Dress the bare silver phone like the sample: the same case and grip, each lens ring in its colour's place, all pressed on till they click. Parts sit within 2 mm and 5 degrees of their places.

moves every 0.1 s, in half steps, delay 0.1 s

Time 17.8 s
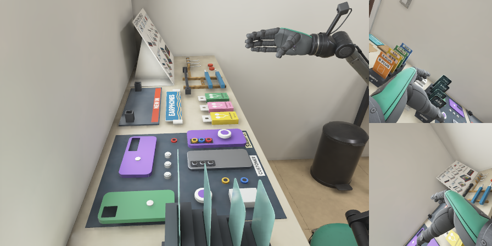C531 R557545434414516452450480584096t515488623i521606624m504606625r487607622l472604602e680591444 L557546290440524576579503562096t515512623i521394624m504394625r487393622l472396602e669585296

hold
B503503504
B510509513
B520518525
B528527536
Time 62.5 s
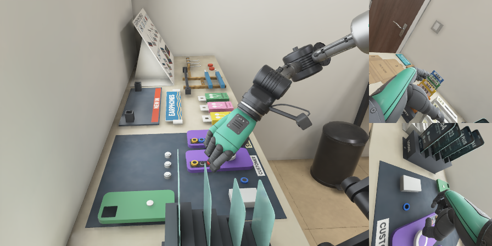C531 R523598371475594523431500427016t517525606i517569608m507543575r490540566l479539560e594564449 L551546237422525557560503580096t515512623i521394624m504394625r487393622l472396602e657585272

R546502478500548498500e494534452
R540506482502542498500
R526512488502528500500
R512518494500512500500
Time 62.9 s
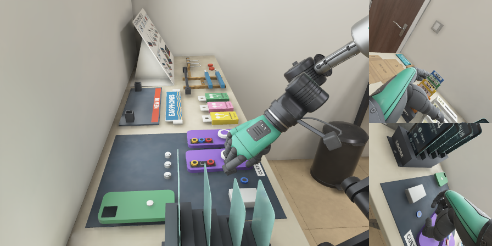C531 R533598366485594530410500455016t517525606i517569608m507543575r490540566l479539560e594571440 L551546237422525557560503580096t515512623i521394624m504394625r487393622l472396602e657586272

R504514498
hold
R500500500502500500500
hold
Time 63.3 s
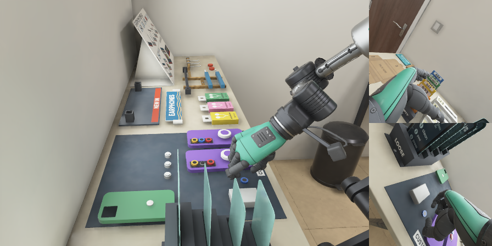C531 R535601365486594531408500460016t517525606i517569608m507543575r490540566l479539560e595573438 L551546237422525557560503580096t515512623i521394624m504394625r487393622l472396602e657585272

hold
R502506502
R502514502
R502520502498500498500
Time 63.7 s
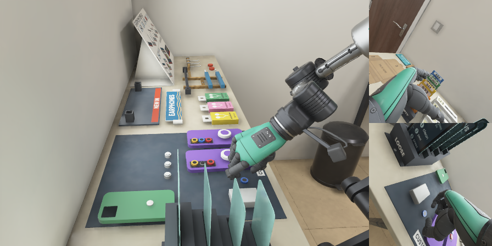C531 R535601366486594531408500461016t517525606i517569608m507543575r490540566l479539560e595573438 L551546237422525557560503580096t515512623i521394624m504394625r487393622l472396602e657585272

R500520502
R500518500
R500514500
R500508500
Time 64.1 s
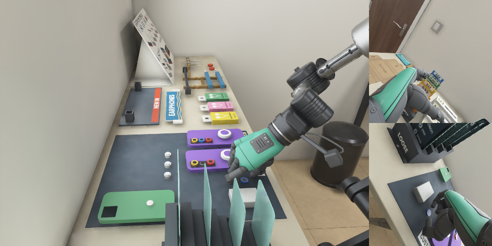C531 R535606366487594531408500461016t517525606i517569608m507543575r490540566l479539560e596574438 L551546237422525557560503580096t515512623i521394624m504394625r487393622l472396602e657585272

hold
Ri500501501
hold
Rt500503500i500498501
Rt500505500i500496501
hold
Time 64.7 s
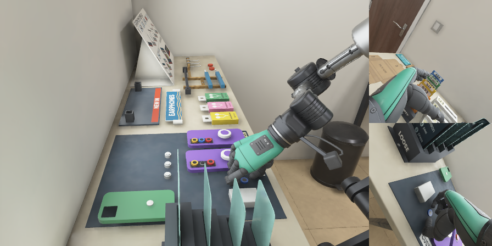C531 R535606366487594530408500461016t517525606i517568607m507543575r490540566l479539560e597574438 L551546237422524557560503580096t515512623i521394624m504394625r487393622l472396602e657585272

Ri501495500
Rt500502500i501495500
Ri501495500
Rt500502500i500495500
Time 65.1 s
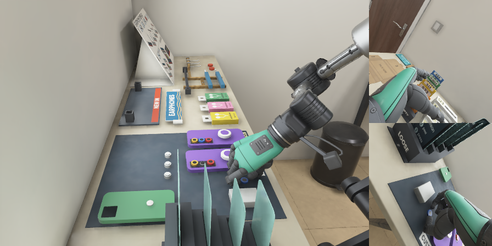C531 R535606366487594530408500461009t517530606i518564607m507543575r490540566l479539560e597574438 L551546237422525557560503580096t515512623i521394624m504394625r487393622l472396602e657586272

Rt500502500i500495500
Rt500503500
Rt500502500i500496500
Rt500500499i500499499m500500499r500500499l500500499
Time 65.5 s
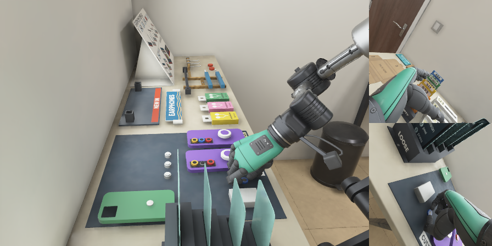C531 R535606366487594530408500461005t517532607i518561608m507543575r490540566l479539560e597574438 L551546237422524557560503580096t515512623i521394624m504394625r487393622l472396602e657585272

Rt501502498i501497498m500500497r500500497l501500498
R502502500l501500497
R502492500t501503499i501496499m500500497r500500497
R500480500m500500497r500500497l501500497
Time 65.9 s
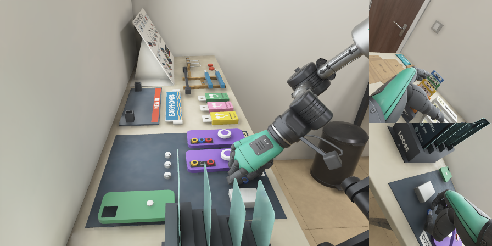C531 R535606366487594530408500461005t518533606i518561607m507543572r490540564l479539557e597574438 L551546237422525557560503580096t515512623i521394624m504394625r487393622l472396602e657586272

R494462504500492500500m500500497r500500497
R484450510500482500500t500501499i500498499m500500497r500500497l500501498
R470464518500468500500r500501498
R456484526500452500500
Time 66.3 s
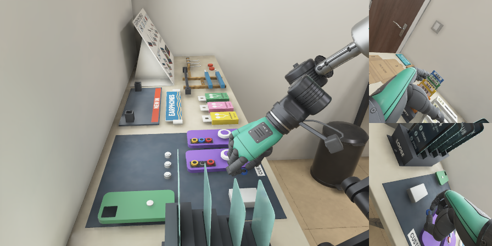C531 R532598367484594529412500452004t518533606i518560607m507544568r490540560l479539555e595572440 L551546237422524557560503580096t515512623i521394624m504394625r487393622l472396602e657586272

R450498530500446500500l500501500
R450500530500444500500e498448552
R450500530498444500500
R448498530498444500500t500502499i501496499
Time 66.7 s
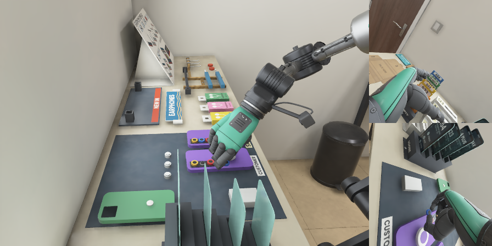C531 R522598373474594522438501422004t518533606i518560607m507543568r491541560l479540554e594562451 L551546237422524557560503580096t515512623i521394624m504394625r487393622l472396602e657586272

R450500528498448500500t500503499m500501499r499501499l500500499
R456504526498454500500m500501498
R470510518498468500500r499501498
R484514510498484502500i500496498m500500498l500501499
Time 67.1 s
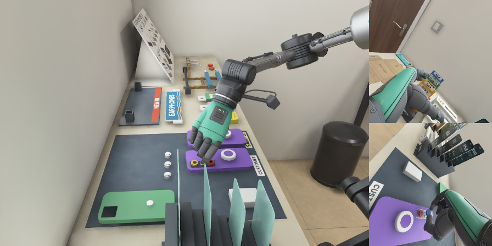C531 R512598378469594511469500405005t518533606i519560608m507544566r490542559l478540554e592555455 L551546237422525557560503580096t515512623i521394624m504394625r487393622l472396602e657585272

R496512502500494502500
Rt500502499i500497498
Rm500500501r500500501l501499501
Rm500500502r500500502
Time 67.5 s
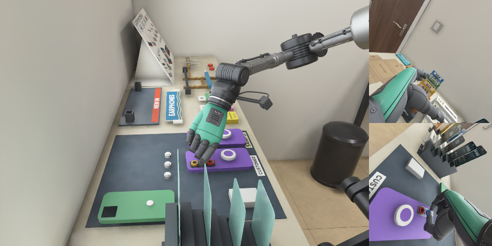C531 R511600379467594509473500404005t518533607i518559608m507544565r490542558l478541553e592555455 L551546237422525557560503580096t515512623i521394624m504394625r487393622l472396602e657585272

hold
Rm500500502l500500501
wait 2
R496508498
R494514494
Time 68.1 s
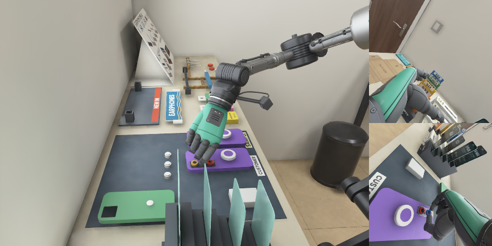C531 R511600379467594509473500404005t518533607i518560608m507544568r490542560l478540554e592555455 L551546237422525557560503580096t515512623i521394624m504394625r487393622l472396602e657585272

R496516494
R498514498
R500508500
hold
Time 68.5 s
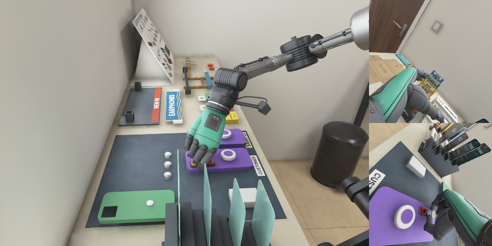C531 R510603378467594509473500404005t518533606i518560607m507544568r490542560l478540554e591556453 L551546237422524557560503580096t515512623i521394624m504394625r487393622l472396602e657585272

hold
Ri500498499
Rt500501500i500499500
Rt500499500i500501500
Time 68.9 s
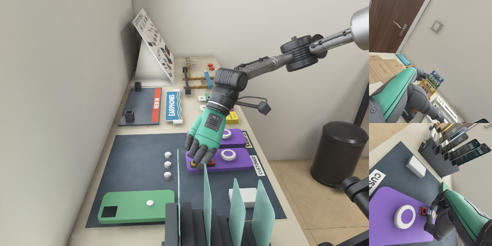C531 R510603378467594509473500404005t518533606i518560607m507544568r490542560l478540554e591556453 L551546237422524557560503580096t515512623i521394624m504394625r487393622l472396602e657585272

Rt500498500
Rt500497500i500502500
Rt500497500i499503500
Rt500495501i499506500m500500501r500500501l500500501
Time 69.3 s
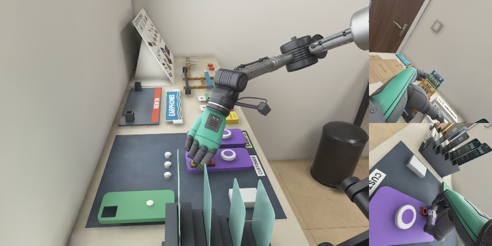C531 R510604378468594509473500404008t517530606i518561607m507544568r490542560l478540554e591556453 L551546237422525557560503580096t515512623i521394624m504394625r487393622l472396602e657586272

R500498500t500497500m500499503r500499503l501499502
Rm500499505r500498503l501498503
Ri500501501r500498503l501499503
Rm500500503r500499503
